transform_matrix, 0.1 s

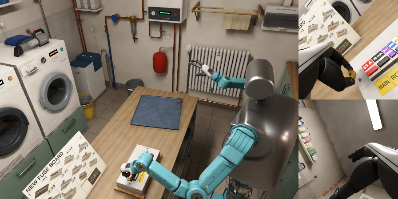R 529 -257 1294, 97 -11 -22, 25 32 91, 96, tips 15 -12 123, 21 106 124, 4 106 125. L 492 501 973, 0 0 -100, -97 -25 0, 4, tips 8 -32 123, 17 -61 125, 5 -40 64. Base. Camera -60 998 2014, 50 -64 -58, -80 -60 -3
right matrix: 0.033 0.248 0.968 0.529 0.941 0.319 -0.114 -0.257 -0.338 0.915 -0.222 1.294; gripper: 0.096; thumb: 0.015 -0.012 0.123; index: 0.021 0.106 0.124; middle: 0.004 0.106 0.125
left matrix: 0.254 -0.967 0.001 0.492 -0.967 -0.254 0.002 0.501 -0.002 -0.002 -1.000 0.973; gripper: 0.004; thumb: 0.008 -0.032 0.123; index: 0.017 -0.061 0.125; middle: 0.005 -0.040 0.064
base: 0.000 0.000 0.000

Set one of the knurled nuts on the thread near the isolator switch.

right matrix: 0.033 0.247 0.968 0.529 0.941 0.319 -0.114 -0.257 -0.337 0.915 -0.222 1.294
left matrix: 0.263 -0.965 0.000 0.489 -0.965 -0.263 0.001 0.502 -0.001 -0.001 -1.000 0.956; gripper: 0.000; thumb: 0.021 -0.072 0.101; index: 0.024 -0.020 0.101; middle: 0.005 -0.041 0.064
